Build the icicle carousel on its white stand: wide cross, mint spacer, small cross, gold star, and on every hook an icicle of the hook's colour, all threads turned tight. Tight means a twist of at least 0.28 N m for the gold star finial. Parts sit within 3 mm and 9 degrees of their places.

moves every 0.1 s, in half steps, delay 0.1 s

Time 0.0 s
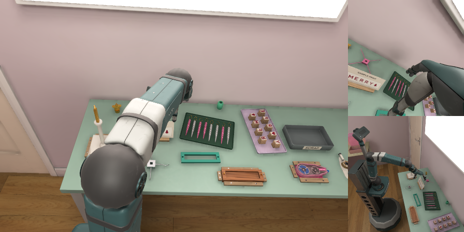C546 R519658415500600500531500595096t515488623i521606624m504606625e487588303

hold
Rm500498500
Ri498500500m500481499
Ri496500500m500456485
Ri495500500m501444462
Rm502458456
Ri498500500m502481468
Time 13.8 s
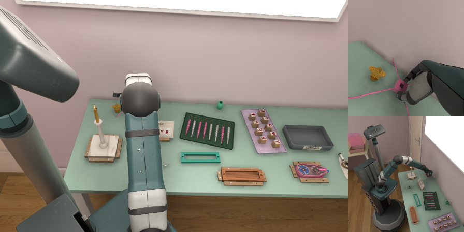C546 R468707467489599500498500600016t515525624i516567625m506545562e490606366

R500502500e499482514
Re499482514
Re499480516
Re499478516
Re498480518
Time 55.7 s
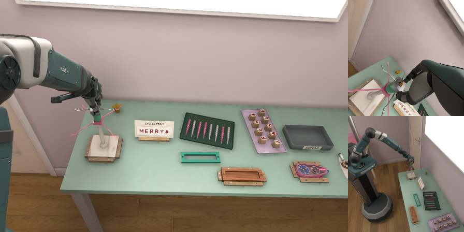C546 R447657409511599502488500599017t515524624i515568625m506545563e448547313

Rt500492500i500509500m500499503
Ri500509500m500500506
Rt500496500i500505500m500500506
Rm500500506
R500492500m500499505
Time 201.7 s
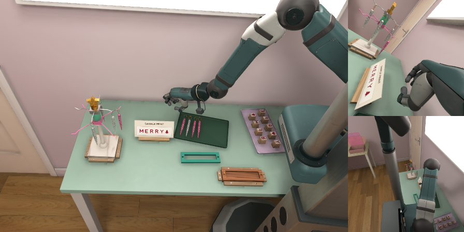C546 R518686444476596516413471540006t518531607i518562608m507543574e587562412

R581528518530484485500
R581530518530486485500
R579534515530486485500
R579540515530486485500
R569548514525488486500
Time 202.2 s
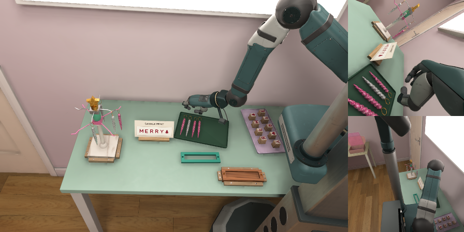C546 R540695449485590540405476519006t518531607i518562608m507543574e588566418

R549558513519492490500
R529558509511496493500
R514548503
R504530500
R502512500
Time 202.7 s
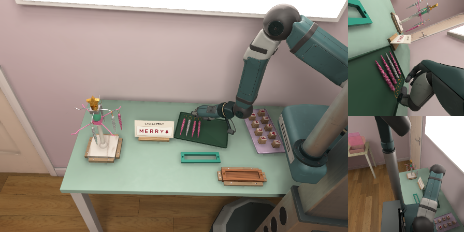C546 R547708451488587548403480513006t518531607i518562608m507543574e585578423

R500502500
R500500500
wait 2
R500512498
R502526498
R502526498
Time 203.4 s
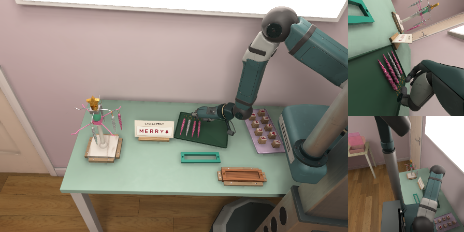C546 R547710450488587548403479513006t518531607i518562608m507543574e584581424

R500522500
R500518500
R500516500
R500510500
hold
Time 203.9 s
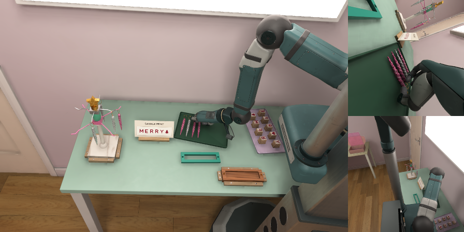C546 R548716450488587548403480513006t518531607i518562608m507543574e583586425

R500500498
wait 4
R500500500
hold
hold
R500502500
hold
hold
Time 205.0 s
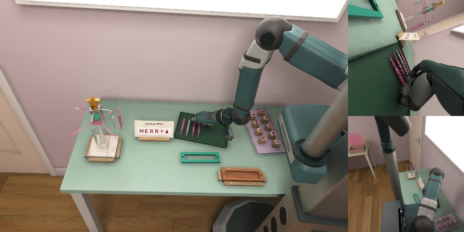C546 R547716450488587548403479513006t518531607i518562608m507543574e583586425

hold
R502502500
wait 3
Rt500505500i501495500
hold
Ri500495500
Ri500495500
